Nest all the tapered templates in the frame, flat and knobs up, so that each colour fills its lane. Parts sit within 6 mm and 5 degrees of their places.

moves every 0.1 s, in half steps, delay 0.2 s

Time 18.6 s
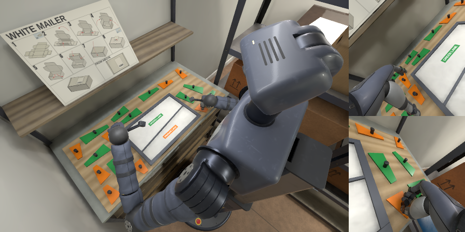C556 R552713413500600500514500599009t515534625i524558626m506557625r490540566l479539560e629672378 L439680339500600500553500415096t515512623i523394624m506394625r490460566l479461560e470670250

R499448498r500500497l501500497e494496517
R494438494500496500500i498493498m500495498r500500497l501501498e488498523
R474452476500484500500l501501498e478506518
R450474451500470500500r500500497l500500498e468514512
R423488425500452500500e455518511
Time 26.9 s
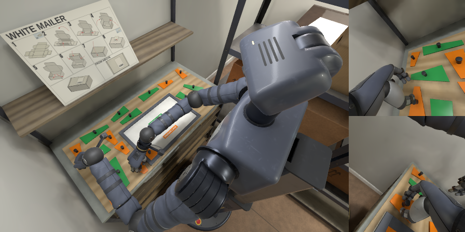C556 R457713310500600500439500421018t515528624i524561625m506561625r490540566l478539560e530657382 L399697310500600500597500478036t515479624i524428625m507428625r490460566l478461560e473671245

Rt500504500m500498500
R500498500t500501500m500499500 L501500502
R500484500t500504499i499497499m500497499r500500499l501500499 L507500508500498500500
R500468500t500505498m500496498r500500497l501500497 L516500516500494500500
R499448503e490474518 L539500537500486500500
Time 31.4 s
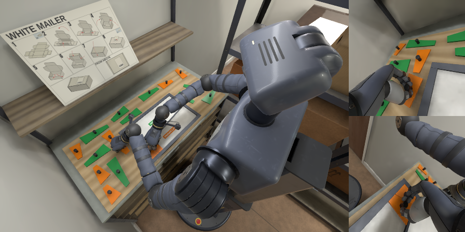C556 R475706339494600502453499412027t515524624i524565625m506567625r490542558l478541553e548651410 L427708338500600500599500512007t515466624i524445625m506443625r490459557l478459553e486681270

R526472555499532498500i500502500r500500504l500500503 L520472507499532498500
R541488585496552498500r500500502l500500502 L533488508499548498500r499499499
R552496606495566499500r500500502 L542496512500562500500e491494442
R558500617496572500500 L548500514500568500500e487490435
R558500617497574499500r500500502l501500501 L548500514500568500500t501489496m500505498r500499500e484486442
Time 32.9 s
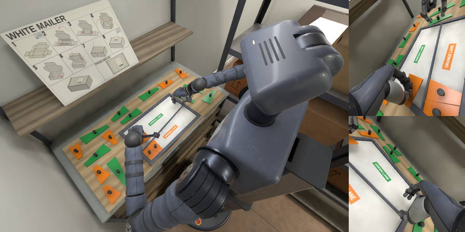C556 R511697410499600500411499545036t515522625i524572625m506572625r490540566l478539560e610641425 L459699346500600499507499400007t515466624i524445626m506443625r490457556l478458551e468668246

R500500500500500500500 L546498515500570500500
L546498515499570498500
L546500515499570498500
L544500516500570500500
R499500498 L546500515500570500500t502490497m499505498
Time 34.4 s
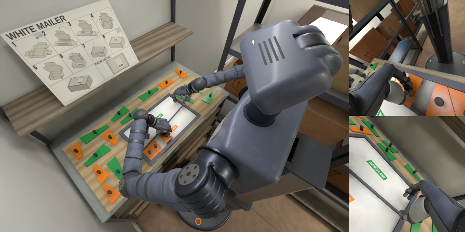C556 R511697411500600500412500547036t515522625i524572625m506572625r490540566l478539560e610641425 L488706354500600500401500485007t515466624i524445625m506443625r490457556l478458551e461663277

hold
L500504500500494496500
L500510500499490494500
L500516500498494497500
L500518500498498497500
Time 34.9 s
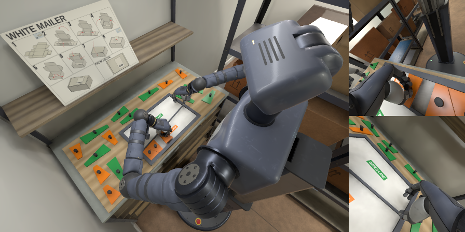C556 R511697411500600500412500547036t515522625i524572625m506572625r490540566l478539560e610641425 L488707355502600499402502482007t515466624i523445625m506443625r490457556l478458551e462664276

L498516497
L493510492
L485504483
L479502473
L479502473
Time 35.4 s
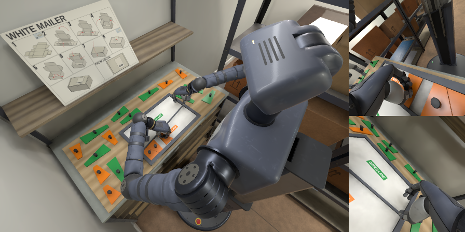C556 R511697411500600500412500547036t515522625i524572625m506572625r490540566l478539560e610641425 L487711354504600498402503480007t515466624i523445625m506443625r490457556l478458551e462664275

L484500477
L490500487
L495502496
hold
L500502500
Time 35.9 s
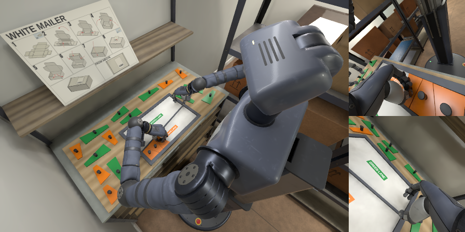C556 R511697411500600500412500547036t515522625i524572625m506572625r490540566l478539560e610641425 L482711348504600498402504481007t515466624i523445625m506443625r490457556l478458551e461664270

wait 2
L500500500t501493498i499505498m500504499
Lt500498500i500502500m500501500
L500498500t500501500i500499500m500499500
L500496500t500502500i500498500m500498500
L500484500t500503500i500496500m500497500
L500468500t500504500i500495500m500496500
L498448501t500511500i500485500m500488500r500501502l501502502
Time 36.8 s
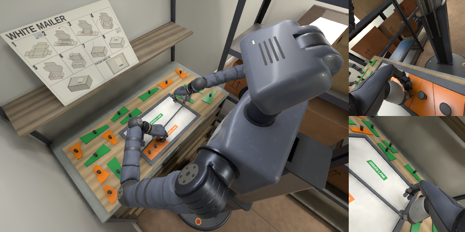C556 R511697411500600500412500547036t515522625i524572625m506572625r490540566l478539560e610641425 L482711348504600498402503481011t515468624i524443626m506441625r490457556l478458551e460664270

L496436500500496500500t500510500m500489500r500502506l500501503
L483450499498482501500t500506500r500501504l500502506
L467470499498466501500
L448488498499448503500r500500502l500500503
L433498498500432504500l501500502
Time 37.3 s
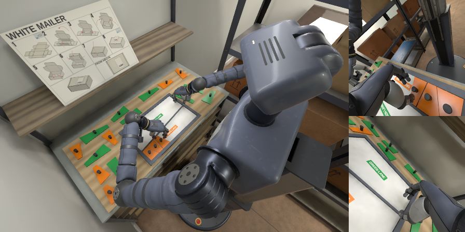C556 R511697411500600500412500547036t515522625i524572625m506572625r490540566l478539560e610641425 L480698348503600498404503471035t515478624i524428626m506429625r490459561l478460556e457660267

L427500499500424504500r500500502
L427500499500424504500r500500502
L432500499501430502500r500500502l500500501
L441500498501438502500r500500502
L460500499501458502500
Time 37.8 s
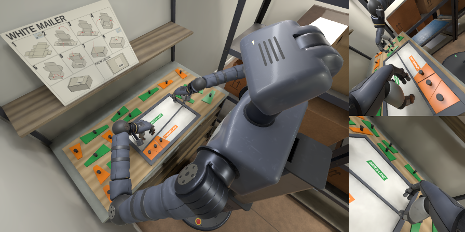C556 R511697411500600500412500547036t515522625i524572625m506572625r490540566l478539560e610641425 L461697348501600499442500419035t515478624i524428626m506428625r490459564l479461559e458660253

L479500501501478502500r500501501
L492500502r500501501
L498500501501498502500
hold
hold
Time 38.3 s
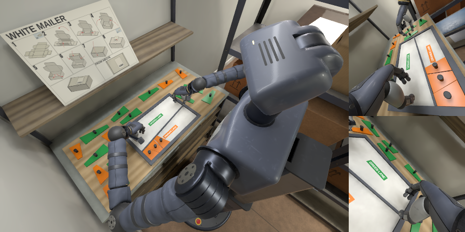C556 R511697411500600500412500547036t515522625i524572625m506572625r490540566l478539560e610641425 L453697348500600500466500406035t515478624i524428626m506428625r490460566l478461559e459660250

B500500501
B500500510
B500500527
L501500497 B500500545
R496498498 L499500494 B500500556
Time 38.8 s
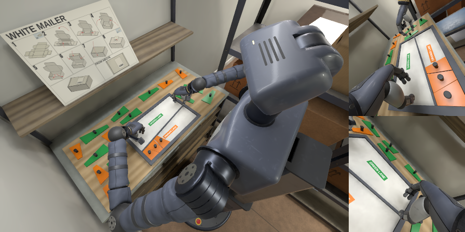C556 R510697410500600500411500546036t515522625i524572625m506572625r490540566l478539560e608641425 L453697347500600501467500406035t515478624i524428626m506428625r490460566l478461559e459660249

R495498496 B500500560
L499500498 B500500557
B500500546
R504500502 B500500529
B500500511
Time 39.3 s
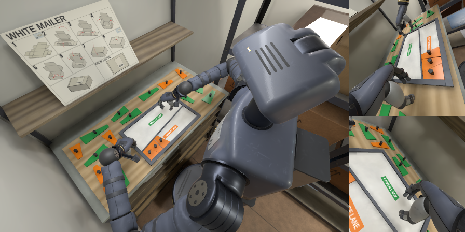C556 R486697395500600500403500526036t515522625i524572625m506572625r490540566l478539560e577641431 L445697321500600501488501401035t515478624i524428626m506428625r490460566l478461559e474660225

R504500502 L500500504
hold
R501500502
hold
hold
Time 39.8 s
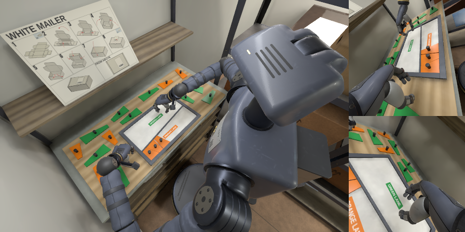C556 R484697393500600500403500522036t515522625i524572625m506572625r490540566l478539560e575641432 L444697317500600501492501400035t515478624i524428626m506428625r490460566l478461559e475660224

R491500501
R473500502500502500500
R439500504500504500500
R406502507500506500500
R381502508500508500500
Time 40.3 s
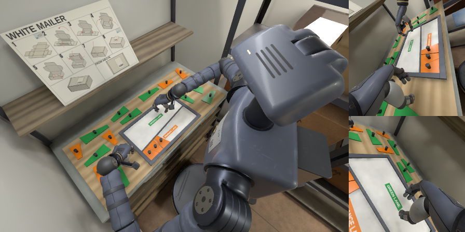C556 R480697393500600500403500523036t515522625i524572625m506572625r490540566l478539560e570644430 L445697317500600501492500400035t515478624i524428626m506428625r490460566l478461559e475660224

R370504508500510500500
R368504509500510500500e390514456
R371504510501508502500e390502452
R371504510501508502500e392498443
R371506510501510502500e391492435
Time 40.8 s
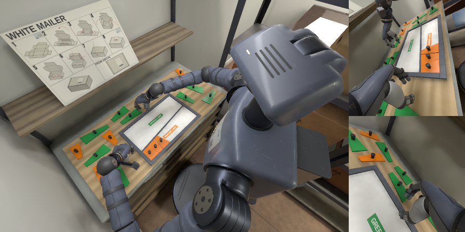C556 R446698396501600499405501531036t515522625i524572625m506572625r490540566l478539560e541649419 L444697317500600500492500400035t515478624i524428626m506428625r490460566l478461559e475660224

R375510509501510502500e393482426
R389518508501508502500
R423528504
R458534504502504503500
R484530505
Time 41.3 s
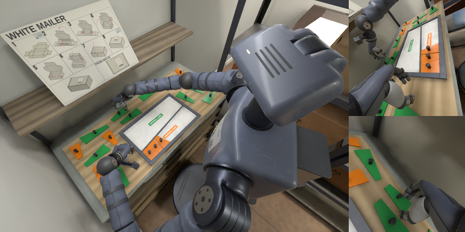C556 R414701398501600499408501538036t515522625i524572625m506573625r490540566l478539560e514645400 L444697317500600501492500400035t515478624i524428626m506428625r490460566l478461559e475660224

R498520504
R501510502
hold
hold
R500512500t500506499i500497500m500496500 L500500500500494500500
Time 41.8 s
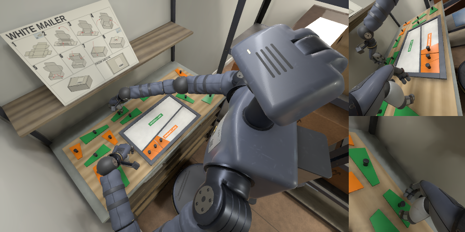C556 R410707399500600500408500539036t515522625i524572625m506573625r490540566l478539560e512645396 L444697317500600501492500400035t515478624i524428626m506428625r490460566l478461559e475660224

R501522502t500507499i500496500m500495500 L499500498500486500500
R500526500m500495500 L497500495500466500500
R500524500t500504500i500496500m500495500 L497500490500446500500
R502516499t500503500i500496500m500495500 L492502484500434500500
R502508499502500499500t500503500i500496500m500495500 L488502477500428500500
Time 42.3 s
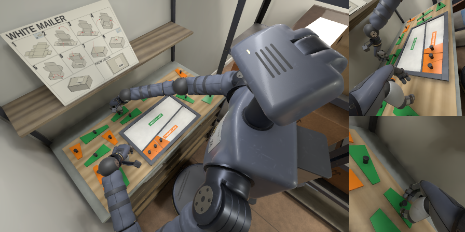C556 R410711399500600500408500539026t515528624i524569625m506568625r490540566l478539560e512646394 L444697317500600500505500400035t515478624i524428626m506428625r490460566l478461559e477661222

Rt500503500i500496500m500495500 L485502471500426500500
Rt500503500i500496500m500495500 L482502466500424500500
Rt500503500i500496500m500494500 L477504458500424500500
Rt499504500i500496500 L474504453500424500500
R500500500i500496500 L472504445499424498500
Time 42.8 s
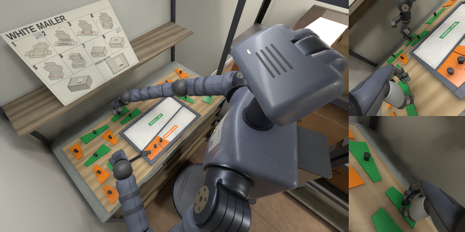C556 R410713399500600501408500539014t516533624i524562625m506560626r490540566l478539560e511647393 L440698309500600501572501430035t515478624i524428626m506428625r490460566l478461559e489668219

R500498500t499500500i500499500 L468506438499424498500
R500484500t500504498i499499499m500496498r500500499l501500499 L462506432497424499500
R500468500t501509497i499497499m500494497r500500497l501500497 L460506429497426499500
R501450502t502513496i499496499m499493497 L460510426497430499500
R508440502500496500500t501511497i499496499r500500497l501500497 L464516428498436501500
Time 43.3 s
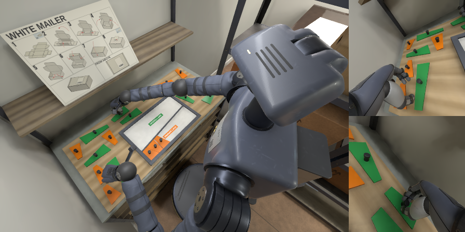C556 R410711399500600501408500539009t515534624i523559625m506557626r490540565l479539559e512646395 L430699292500600501600500495035t515478624i524428626m506428625r490460566l478461559e496674225

R532452507499482498500t500508498r500500497l501501497 L474528448498454501500
R560474515499468498500t500508497e564504576 L484536470499476498500
R597490526498450501500t500510497i499495498r500500497l500500498e598506598 L495528487499490498500
R626494532498436501500t500512496i499494498m500494497r500500497l500500498e623498604 L500516500
R639498534499430498500l500500498 L502506503
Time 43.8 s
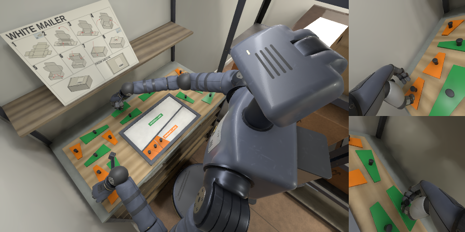C556 R419700401500600501403500522007t516535624i523559625m505556625r490540561l479540555e526646412 L423706278500600500593500537035t515478624i524428626m506428625r490460566l478461559e498677228

R641500533499426498500t500512496m500493497r500501498l500501498 L503502501
R640500531497426499500
R640500531497426499500r500501499l500501499
R638500532499426498500
R637502535499428498500r499501499l500501499 L500500500
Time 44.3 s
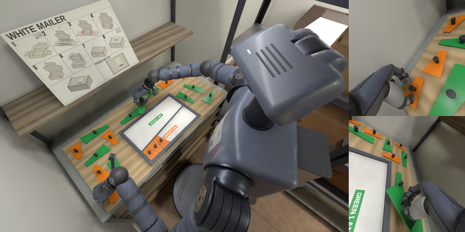C556 R457699409500600501410500457007t516536624i523558625m506556625r490541558l479540552e558640431 L423707278500600500593500537035t515478624i524428626m506428625r490460566l478461559e498677228

R633506532497430499500
R622514529497436499500
R589524521499452498500t499512496r500502499
R552530513499470498500
R525526506499486498500
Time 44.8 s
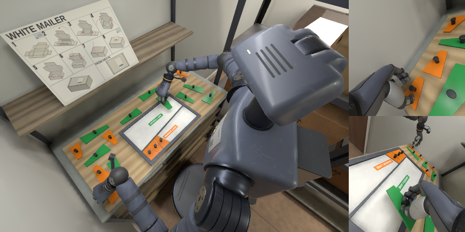C556 R492701417499600501452500412007t516536624i523558625m506556625r490542557l478541551e577634435 L423707278500600500593500537035t515478624i524428626m506428625r490460566l478461559e498677228

R507518503t499508498i500496499m500496498
R500510500
hold
hold
hold
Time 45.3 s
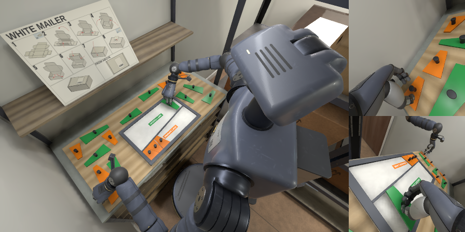C556 R496706418500600500461500408007t515535624i524558625m506556626r490543556l478541551e577635434 L423707278500600500593500537035t515478624i524428626m506428625r490460566l478461559e498677228

R498504501501492502500 L500512500t500495500i500506500m500505500
R498510501501486506500 L500522500
R497516499501490506500 L501526502i500506500m500505500
R500518500 L500524500t500496500i500506500m500505500
R504514502 L502516499i500506500m500505500
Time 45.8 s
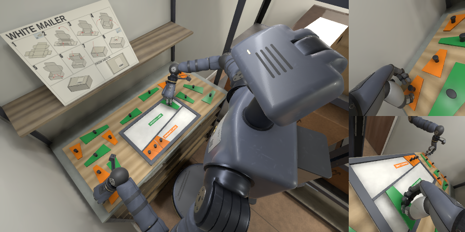C556 R496708419497600501467500406007t515535624i524558625m506556626r490543556l478541551e576636434 L423710278500600500593500537027t515474624i524433626m506433625r490460566l478461559e499677228

R507510508 L502508499t500496500i500506500m500505500
R515506517 L500504500t500496500i500506500m500505500
R521502527 Lt500496500i500505500m501505500
R521500527 Lt500496500m501504500
R517500520 Lt500496500m500503500
